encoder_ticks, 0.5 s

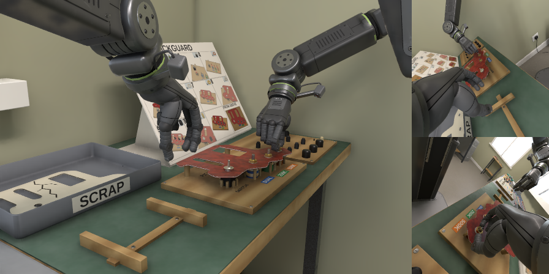R joints 81 38 -113 81 134 -57 -98, 465 -125 30, -2 6 -100, -47 88 6, 8, tips 14 24 90, 15 54 91, 5 36 62, -8 34 55, -18 33 50. L joints 82 73 -104 129 83 -38 -14, 384 177 108, 0 0 -100, -38 92 0, 40, tips 13 -13 104, 20 -66 105, 6 -65 105, -8 -34 56, -18 -33 50. Torso joints 797. Base. Camera -68 461 273, 78 -57 -26, -59 -81 1
2971,2476,764,2971,3574,1400,932,8,14,24,90,15,54,91,5,36,62,-8,34,55,-18,33,50,2976,2874,867,3511,2990,1611,1886,40,13,-13,104,20,-66,105,6,-65,105,-8,-34,56,-18,-33,50,797,0,0,2048

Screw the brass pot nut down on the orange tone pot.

2973,2412,760,2889,3584,1267,797,0,15,33,87,16,45,88,5,36,59,-8,34,53,-18,33,48,2976,2875,867,3514,2987,1610,1889,39,13,-13,104,20,-65,105,5,-66,105,-9,-34,56,-17,-33,50,797,0,0,2048
